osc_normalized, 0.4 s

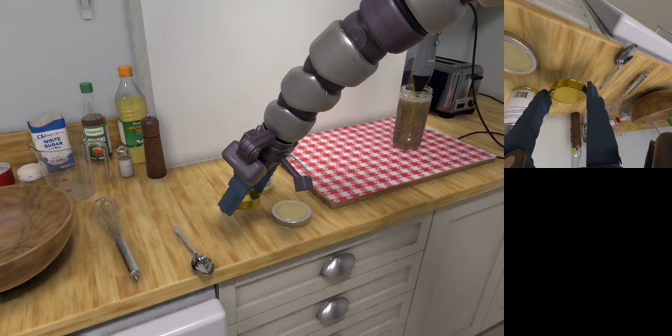R 733 -175 79, 51 -6 -86, 23 97 6, 85. Camera 467 406 493, 31 -83 -46, -94 -34 -1

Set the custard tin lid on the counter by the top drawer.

[-0.012, 0.054, -0.281, 0.008, 0.011, 0.027, -0.30]
